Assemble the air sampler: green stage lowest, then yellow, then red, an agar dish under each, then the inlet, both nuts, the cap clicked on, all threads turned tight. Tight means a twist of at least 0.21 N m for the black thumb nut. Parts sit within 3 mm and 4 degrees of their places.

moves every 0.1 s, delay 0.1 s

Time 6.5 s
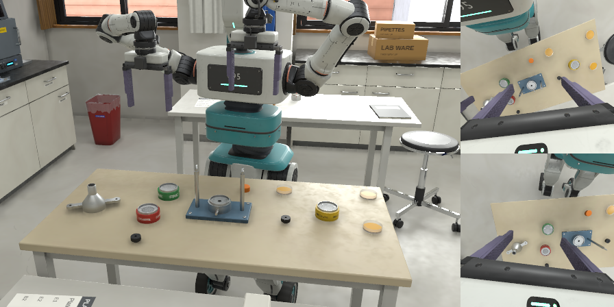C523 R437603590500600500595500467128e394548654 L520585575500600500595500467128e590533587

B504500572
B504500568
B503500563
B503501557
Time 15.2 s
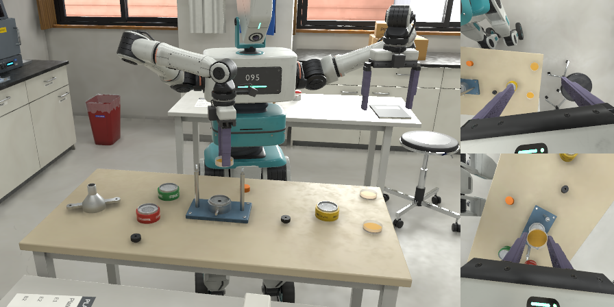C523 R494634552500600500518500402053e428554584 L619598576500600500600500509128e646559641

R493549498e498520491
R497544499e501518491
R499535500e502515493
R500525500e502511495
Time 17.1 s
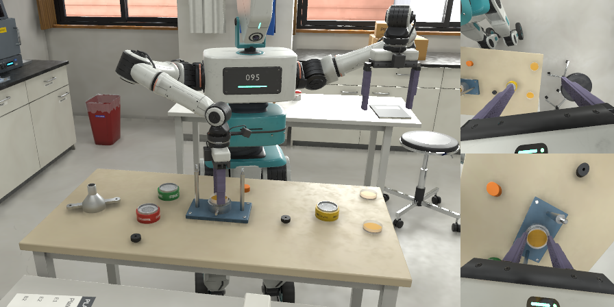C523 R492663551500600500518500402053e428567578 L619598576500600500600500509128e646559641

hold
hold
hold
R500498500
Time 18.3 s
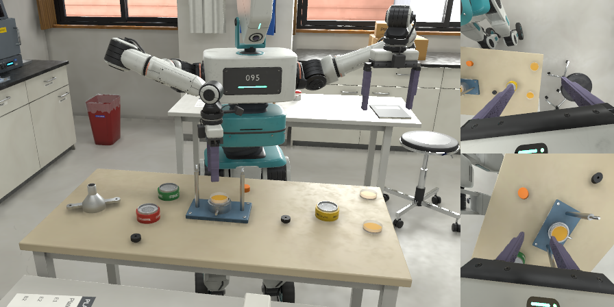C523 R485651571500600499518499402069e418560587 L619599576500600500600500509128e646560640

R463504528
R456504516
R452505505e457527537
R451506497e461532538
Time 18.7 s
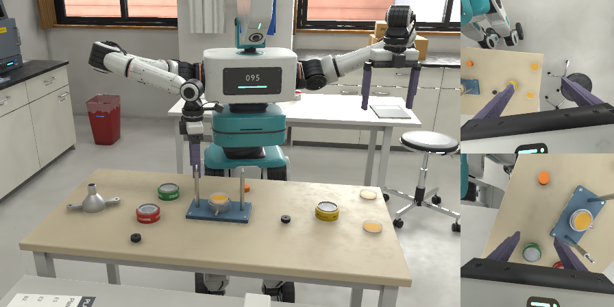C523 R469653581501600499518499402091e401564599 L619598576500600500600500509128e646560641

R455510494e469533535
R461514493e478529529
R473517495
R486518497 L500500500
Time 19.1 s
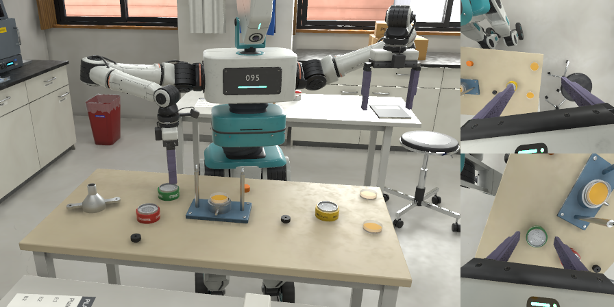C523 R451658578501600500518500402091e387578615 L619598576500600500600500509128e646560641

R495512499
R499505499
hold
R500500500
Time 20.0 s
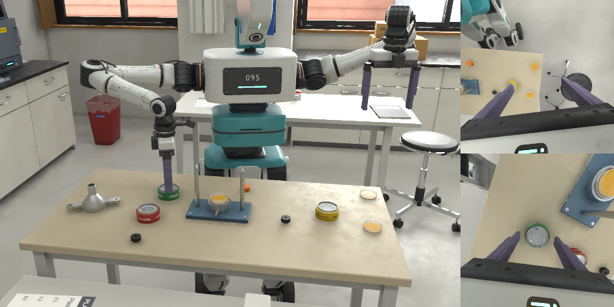C523 R449666578500600500518500402091e386581616 L619599576500600500600500509128e646559641

R500515500
R500510500
R500505500
hold
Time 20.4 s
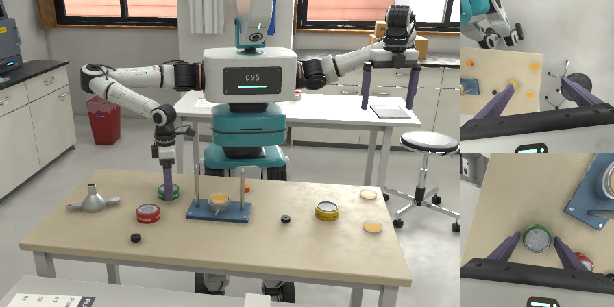C523 R448672578500600500518500402091e386585614 L619599576500600500600500509128e646559641

hold
R500499500500500500473
hold
hold
hold
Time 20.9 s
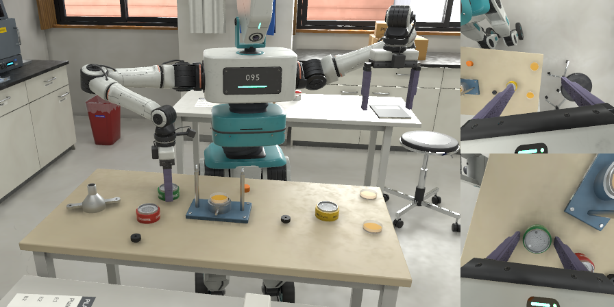C523 R449673578500600500518500402091e386585614 L619599576500600500600500509128e646559641

hold
hold
hold
R500500500500500500493
R500500500500500500504
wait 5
R506488501
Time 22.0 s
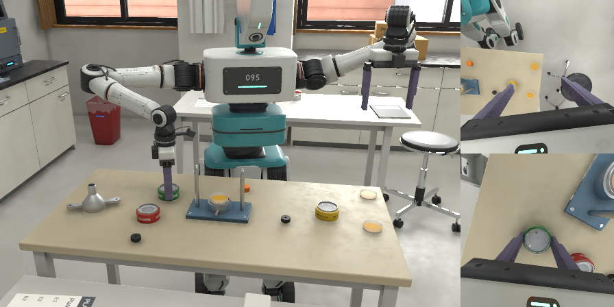C523 R449673578500600500518500402070e386585614 L619599576500600500600500509128e646559641

R515477502
R531474505
R545477507500500500500
R551481504e534478456
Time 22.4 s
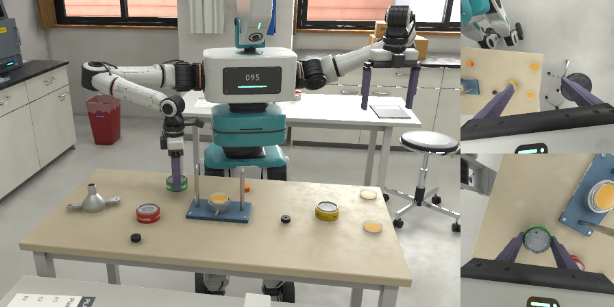C523 R458664580500600500518500402070e389581610 L619598576500600500600500509128e646559641

R553484500
R549484488
R543483474
R533484460
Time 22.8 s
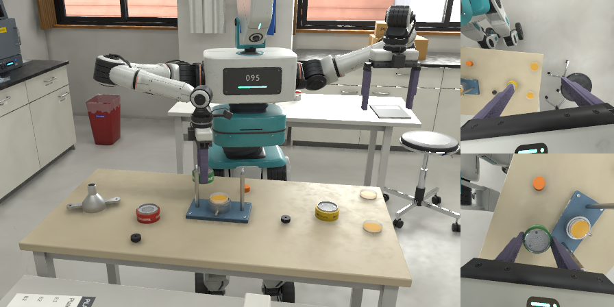C523 R480656577499600500518500402070e406573591 L619599576500600500600500509128e646560640

R524487452e526494483
R517493451e523497486
R513499456
R508508470
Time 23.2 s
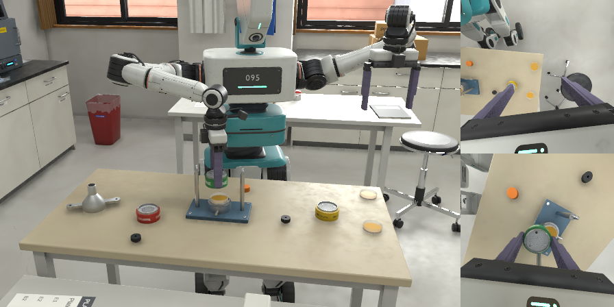C523 R490652557500600501518501402070e419570582 L619598576500600500600500509128e646559641

R504515483
R500512493
hold
hold
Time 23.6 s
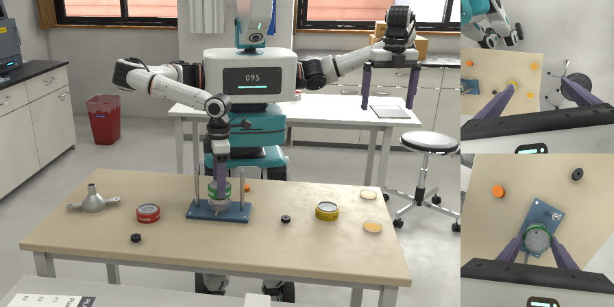C523 R492656551500600500518500402070e424573579 L619599576500600500600500509128e646559641

hold
R500500500
R500501501
R500503501
R500505501
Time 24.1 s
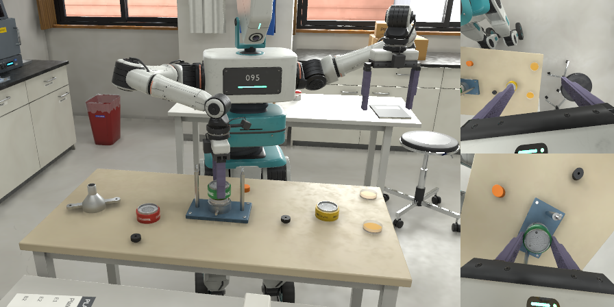C523 R492657551500600500518500402070e423573579 L619599576500600500600500509128e646559641

R500506500
R500506500
R500505500
R500505500
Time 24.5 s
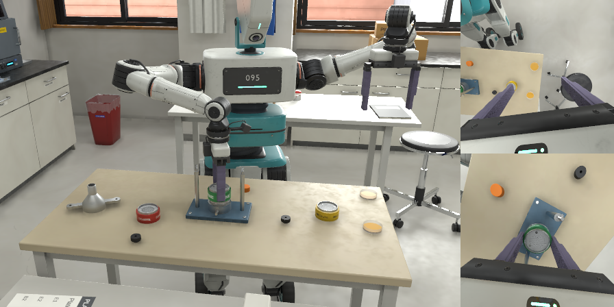C523 R492659551500600500518500402070e424574578 L619599576500600500600500509128e646559641

R500505500
R500506500
R500506500
R500504500
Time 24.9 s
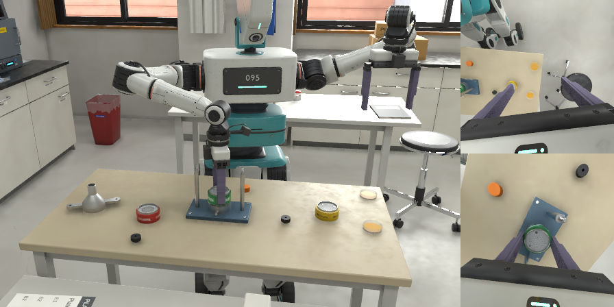C523 R492662551500600500518500402070e424576578 L619599576500600500600500509128e646559641

hold
hold
R500501500500500500515
hold
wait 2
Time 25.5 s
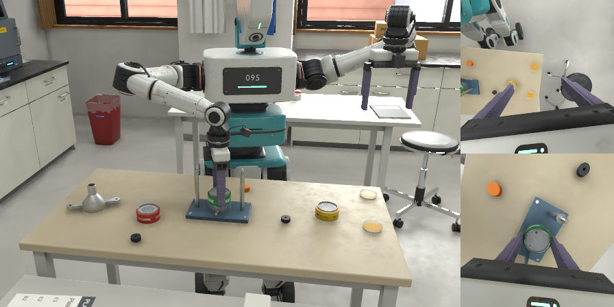C523 R492663551500600500518500402073e424576578 L619599576500600500600500509128e646559641

hold
hold
R500494500 L500505500
R500481500 L499517501
R499467499 L498532501
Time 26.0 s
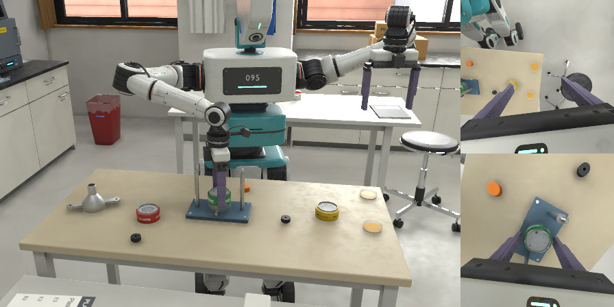C523 R492662551500600500518500402085e424576578 L619599576500600500600500509128e646560641

R497455498e496478508 L497544501
R492448496e494476510 L497551501500500500460
R485448494e491479512 L496553502500500500460
R477452490 L496553502500500500460
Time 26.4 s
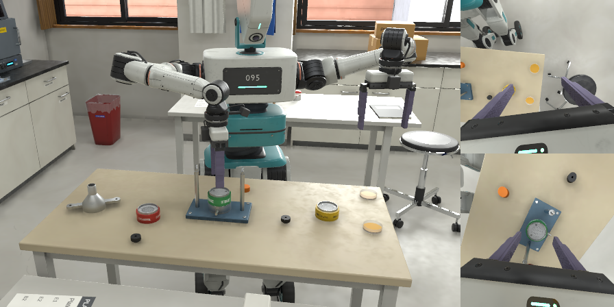C523 R490644550500600500518500402085e422568581 L618617577500600500600500509128e649567642

R468459486 L496553502
R461467483 L497553501499500500460
R456477480 L496552501499500500478
R452485478 L496551502e503519499
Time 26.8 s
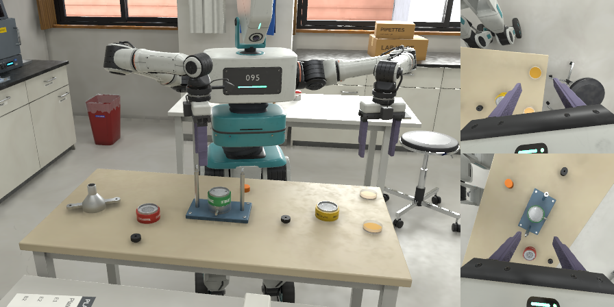C523 R477625545501600500518500402085e415563587 L616640578501600500600499509078e651575643

R449492478 L497548501
R449496478 L498542501
R449499477e489503508 L499532501
R451502477 L499521500e501508499
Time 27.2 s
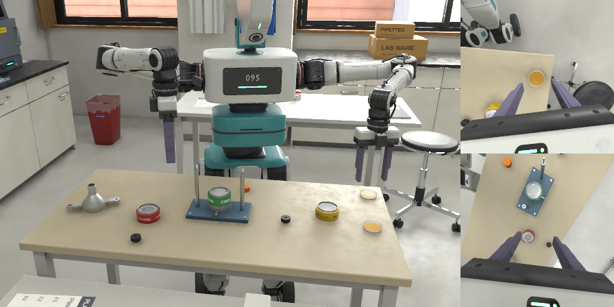C523 R455621535501600500518500402085e408565592 L615661578501600500600499509075e652581642

R454506479 L499509500
R462510483 L500502500
R475514489
R487514494
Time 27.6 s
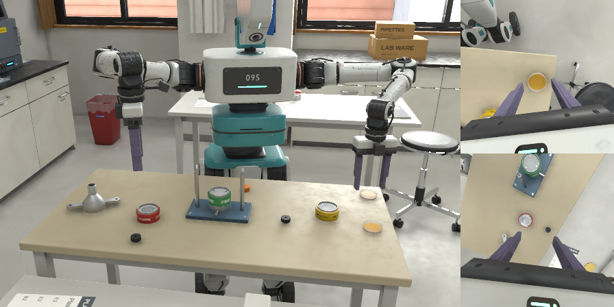C523 R436623526501600501518501402085e405568593 L614667578501600500600499509075e652584641

R496509498
hold
hold
hold
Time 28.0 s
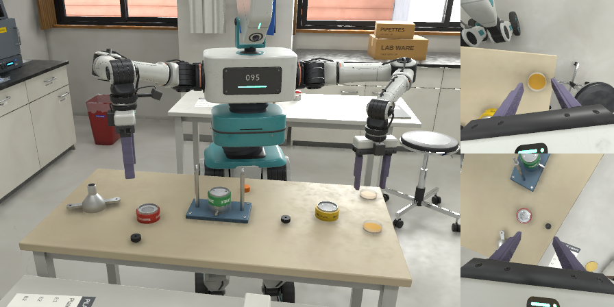C523 R433627525500600500518500402085e404570593 L614667578500600500600500509075e652584641

L500508500
L500515500
L500515500
L500511500
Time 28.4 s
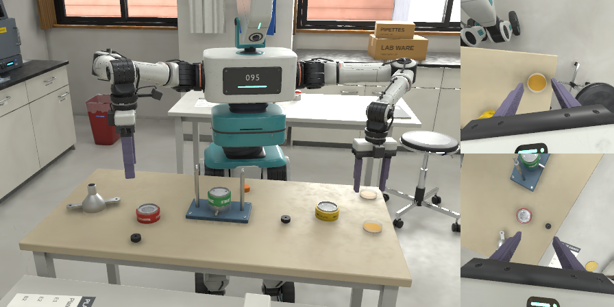C523 R433627525500600500518500402085e404570593 L614670578500600500600500509075e652584640

hold
hold
hold
L500500500500500501475
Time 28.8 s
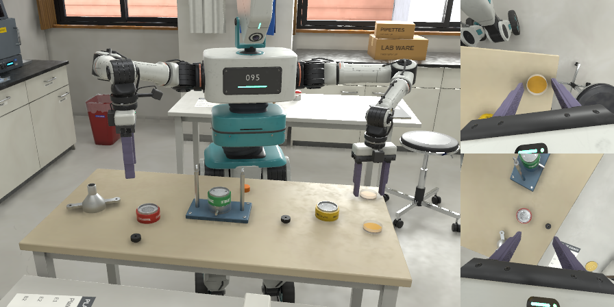C523 R433627525500600500518500402085e404570593 L614673578500600500600500509075e652585640

hold
hold
hold
hold
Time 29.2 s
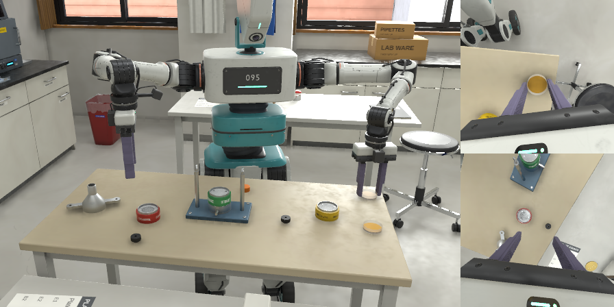C523 R433627525500600500518500402085e404570593 L614673578500600500600500509053e652585640

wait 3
L493489501
L485478502500499500500
L472474504500497499500
L460475505501496500500
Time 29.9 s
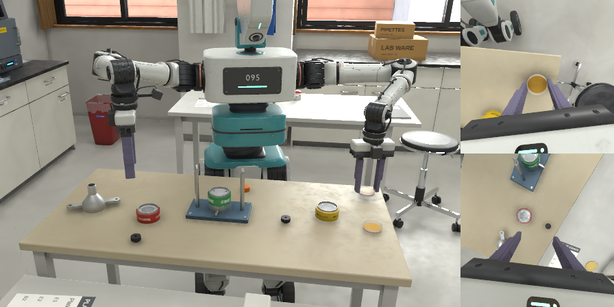C523 R433627525500600500518500402085e404569593 L611668579500600500600500510053e652584640

L454477506501496500500e490485474
L452479507500496500500e487481472
L451481507500495501500e484481470
L451482506500495501500e481482468
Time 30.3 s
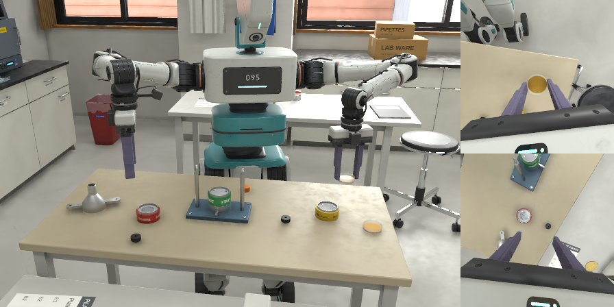C523 R433627524500600500518500402085e404570593 L592658581501600500599499516053e648577630

L451483505501495501500e477481466
L450483504501495501500
L450482501500496501500
L450482498500496501500
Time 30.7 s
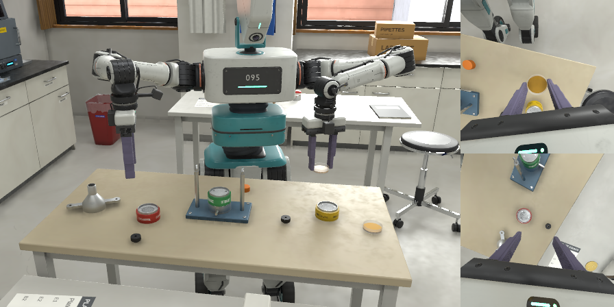C523 R433627525500600500518500402085e404569593 L571650583501600500597499524053e637569614

L450483494500495501500e461483469
L451483492500495501500e459482473
L452482489500496501500e459484477
L453482486500496501500e458487480
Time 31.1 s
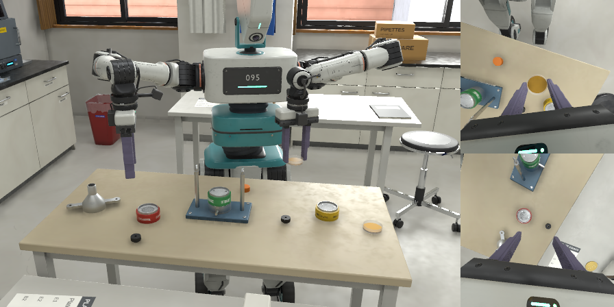C523 R433627524500600500518500402085e404569593 L549643581501600500595499530053e620561600

L454482483499495501500
L454483481499495501500
L455483478500496501500
L457484476500496501500
